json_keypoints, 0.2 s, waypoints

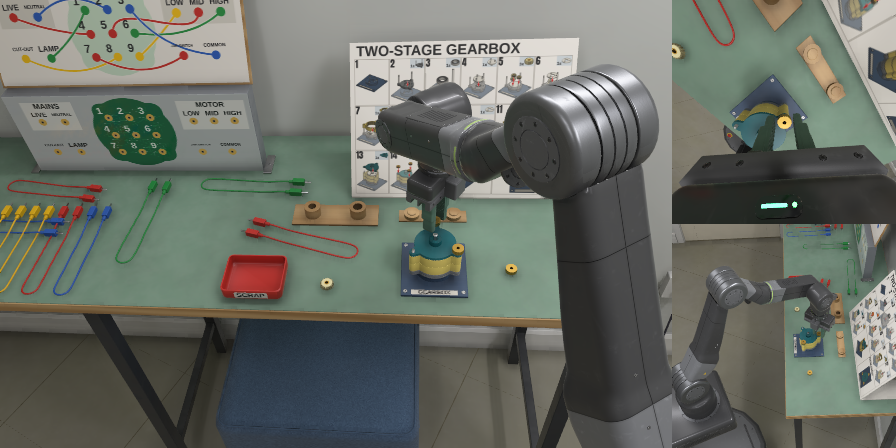R 599 23 90, 0 0 -100, 55 -83 0, 26. Base. Camera -88 352 861, 68 -15 -71, -29 -95 -8
{"arm": {"points": [599.1, 22.4, 210.2, 586.2, 41.5, 90.3, 611.4, 3.6, 90.2]}, "base": [0.0, 0.0, 0.000]}

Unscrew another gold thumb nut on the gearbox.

{"arm": {"points": [599.1, 22.5, 209.9, 593.2, 30.9, 90.0, 604.3, 14.2, 89.9]}}
